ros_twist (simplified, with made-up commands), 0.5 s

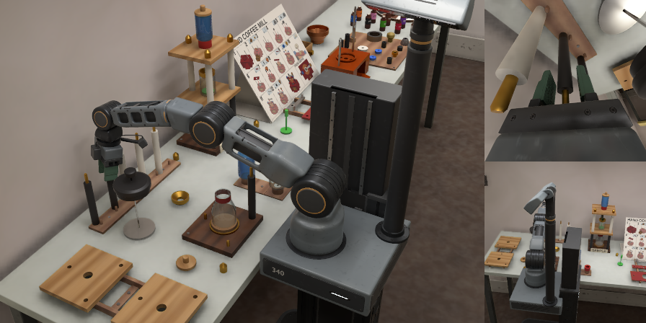R 139 -641 967, 15 -8 -99, 49 87 0, 38. Base. Camera 1181 471 2006, -70 -43 -57, -51 86 -3

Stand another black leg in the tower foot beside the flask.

twist: {linear: {x: 0.000, y: 0.000, z: -0.001}, angular: {x: 0.00, y: 0.00, z: 0.00}}
gripper: {position: 0.000}
cmd_vel: {linear: {x: 0.000, y: 0.000}, angular: {z: 0.000}}
